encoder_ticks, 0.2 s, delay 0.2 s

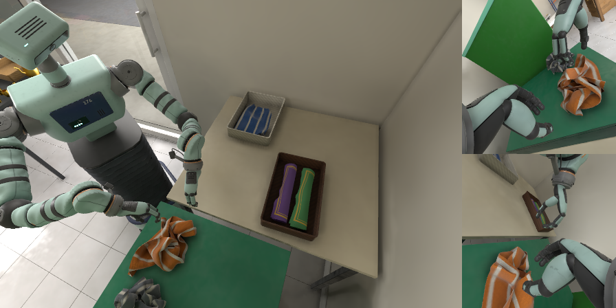R joints 70 32 -42 90 75 -77 22, 604 -10 143, 19 0 -98, 56 82 11, 39, tips 13 13 104, 18 65 105, 3 66 105. L joints 58 28 -9 85 76 -99 20, 644 149 152, 7 -6 -100, -78 62 -9, 26, tips 12 -20 105, 18 -59 105, 3 -59 106. Torso joints 176. Base. Camera 1018 73 838, -51 34 -79, 63 78 -7
2841,2418,1565,3077,2903,1171,2302,39,13,13,104,18,65,105,3,66,105,2706,2362,1943,3021,2918,927,2271,26,12,-20,105,18,-59,105,3,-59,106,176,0,0,2048

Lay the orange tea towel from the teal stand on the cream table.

2834,2425,1574,3074,2915,1176,2303,39,13,13,104,18,64,105,3,65,105,2708,2358,1942,3015,2917,933,2266,27,12,-20,105,18,-59,106,3,-59,106,176,-3,-1,2038
